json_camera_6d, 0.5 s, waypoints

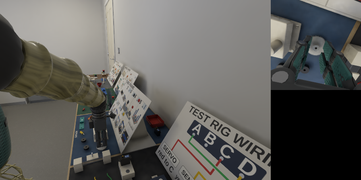R -174 262 690, -1 94 33, 33 31 -89, 28. Camera 520, 1 -94 -34
{"arm": {"position": [-0.174, 0.262, 0.690], "rotation": [0.945, -0.101, 0.311, 0.327, 0.315, -0.891], "gripper": 0.028}}

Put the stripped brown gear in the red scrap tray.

{"arm": {"position": [-0.192, 0.168, 0.711], "rotation": [0.945, -0.102, 0.310, 0.327, 0.314, -0.892], "gripper": 0.024}}
